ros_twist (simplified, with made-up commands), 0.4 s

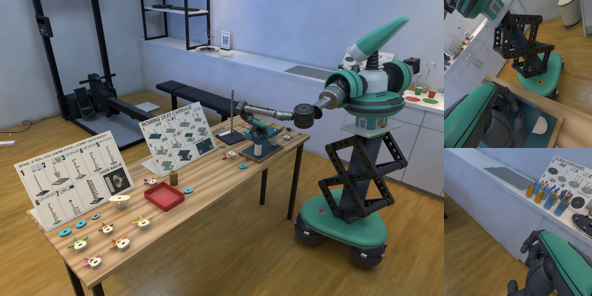R 547 -363 169, 27 22 -94, 64 -77 1, 34, tips 16 13 110, 15 80 110, 6 44 74, -10 40 66, -21 39 60. L 236 582 123, 0 0 -100, 25 97 0, 1, tips 18 -35 106, 19 -60 108, 6 -43 72, -9 -40 63, -21 -39 57. Base. Camera -1009 1512 940, 76 -43 -49, -49 -87 1

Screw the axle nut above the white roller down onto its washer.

right_twist: {linear: {x: 0.000, y: 0.000, z: 0.000}, angular: {x: 0.00, y: 0.00, z: 0.00}}
right_gripper: {position: 0.034}
right_thumb: {thumb_x: 0.000, thumb_y: 0.000, thumb_z: 0.000}
right_index: {index_x: 0.000, index_y: 0.000, index_z: 0.000}
right_middle: {middle_x: 0.000, middle_y: 0.000, middle_z: 0.000}
right_ring: {ring_x: 0.000, ring_y: 0.000, ring_z: 0.000}
right_little: {little_x: 0.000, little_y: 0.000, little_z: 0.000}
left_twist: {linear: {x: -0.001, y: 0.003, z: -0.001}, angular: {x: 0.01, y: 0.01, z: 1.63}}
left_gripper: {position: 0.006}
left_thumb: {thumb_x: 0.000, thumb_y: 0.006, thumb_z: 0.000}
left_index: {index_x: -0.001, index_y: -0.007, index_z: -0.001}
left_middle: {middle_x: 0.000, middle_y: 0.000, middle_z: 0.000}
left_ring: {ring_x: 0.000, ring_y: 0.000, ring_z: 0.000}
left_little: {little_x: 0.000, little_y: 0.000, little_z: 0.000}
cmd_vel: {linear: {x: 0.000, y: 0.000}, angular: {z: 0.000}}
